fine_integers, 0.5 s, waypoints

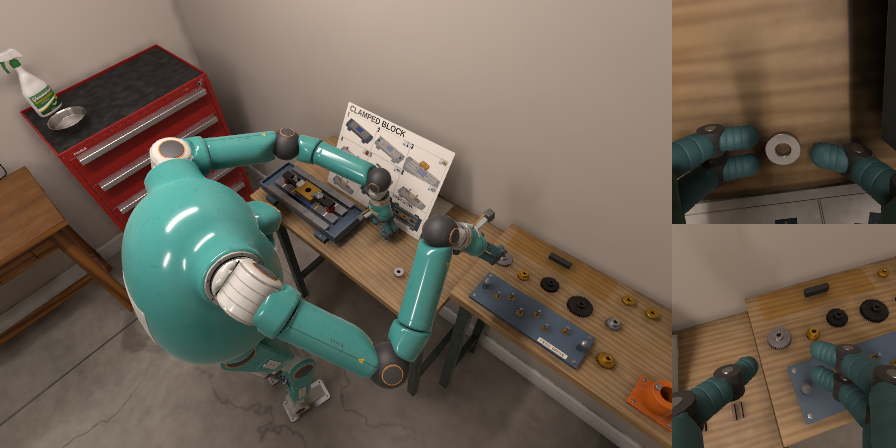R 563 -391 230, 69 -6 -72, -9 -100 0, 41, tips 0 -30 145, 12 29 146, -12 29 147. L 497 -49 -1, 1 1 -100, 3 100 1, 36, tips 0 27 129, 12 -25 130, -12 -25 130. Base. Camera 5 -710 1066, 28 56 -78, 82 -56 -11
56315,-39091,22972,28804,-1354,11678,4144,0,-2966,14547,1151,2870,14616,-1151,2906,14700,49674,-4871,-127,396,31344,95,3564,0,2746,12910,1152,-2535,12964,-1152,-2521,12978,0,0,0

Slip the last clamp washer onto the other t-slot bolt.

56347,-39098,23020,28802,-1356,11687,4203,0,-3057,14541,1151,2881,14610,-1151,2897,14706,49640,-4773,-326,373,31343,139,2454,0,2115,13014,1152,-1953,13092,-1151,-1940,13107,-7,-12,0
